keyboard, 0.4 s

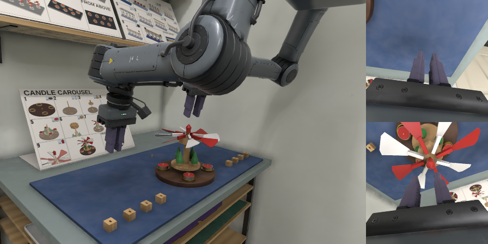R 40 124 809, -16 97 21, -80 0 -60, 30. L -184 214 653, -14 98 11, -63 0 -77, 15. Base. Camera 1203, 1 19 98, 100 -7 0

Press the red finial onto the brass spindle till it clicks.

R> d33 r23 w42
